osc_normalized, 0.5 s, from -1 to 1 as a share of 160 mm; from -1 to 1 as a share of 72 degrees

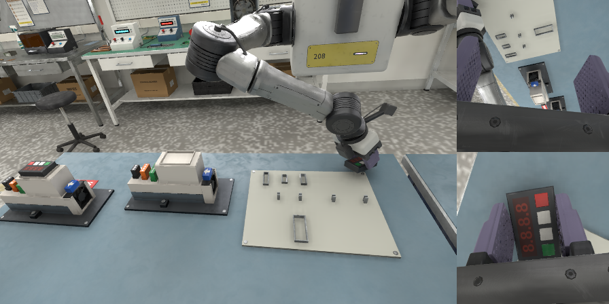R 391 26 44, -21 46 -86, 82 57 11, 42. L 598 61 370, 3 -8 -100, 90 -43 6, 94. Base. Camera 959 -200 476, -79 -19 -58, -16 98 -11

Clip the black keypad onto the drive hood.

[0.133, -0.470, 0.248, 0.014, 0.016, -0.491, 0.33, 0.000, 0.000, 0.000, 0.000, 0.000, 0.000, -1.00, 0.000, 0.000, 0.000]
